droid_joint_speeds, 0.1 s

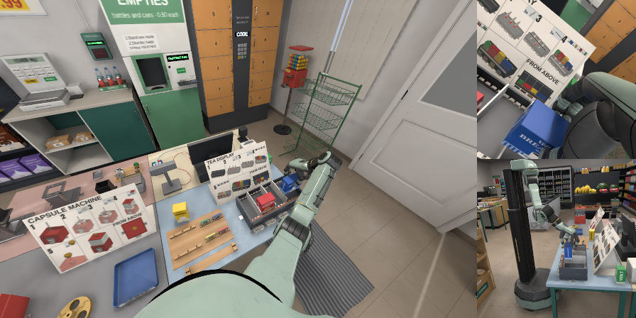R joints 58 44 66 33 -92 -58, 537 -512 208, 0 1 -100, 99 12 0, 43, tips 20 23 149, 31 86 150, 8 86 150, -13 52 67. Torso joints 666. Base. Head -21 43. Camera 108 -30 895, 68 -26 -68, -35 -94 0

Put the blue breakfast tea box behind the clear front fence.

[0.05, 0.19, -0.48, 0.02, 0.11, -0.26, 0.75, 0.000, 0.000, 0.000, 0.000, 0.000, 0.000, 0.000, 0.000, 0.000, 0.000, 0.000, 0.000, 0.000, 0.000, 0.000, 0.00, 0.00, 0.00]
